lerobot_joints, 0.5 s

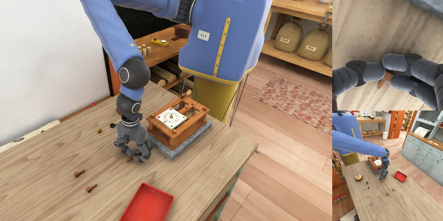R joints 112 18 -123 94 -63 19 66, 810 -45 9, 0 0 -100, -16 99 0, 1, tips 0 -15 158, 15 3 158, -15 15 160. Torso joints 564. Base. Camera 1211 290 687, -67 -34 -65, -48 87 4
{"j1.pos": 112.3, "j2.pos": 17.6, "j3.pos": -122.9, "j4.pos": 94.4, "j5.pos": -62.8, "j6.pos": 19.0, "j7.pos": 66.1, "grip.pos": 1, "thumb_x.pos": 0.0, "thumb_y.pos": -14.6, "thumb_z.pos": 158.5, "index_x.pos": 15.2, "index_y.pos": 2.9, "index_z.pos": 157.7, "middle_x.pos": -15.2, "middle_y.pos": 14.9, "middle_z.pos": 160.5, "t1.pos": 564.0, "forward.pos": 0.0, "left.pos": 0.0, "turn_left.pos": 0.0}

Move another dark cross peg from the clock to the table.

{"j1.pos": 112.2, "j2.pos": 17.5, "j3.pos": -123.1, "j4.pos": 94.4, "j5.pos": -62.4, "j6.pos": 18.6, "j7.pos": 66.4, "grip.pos": 3, "thumb_x.pos": 0.0, "thumb_y.pos": -16.8, "thumb_z.pos": 158.5, "index_x.pos": 15.2, "index_y.pos": 4.9, "index_z.pos": 157.7, "middle_x.pos": -15.2, "middle_y.pos": 16.8, "middle_z.pos": 160.4, "t1.pos": 564.2, "forward.pos": 0.0, "left.pos": 0.0, "turn_left.pos": 0.0}
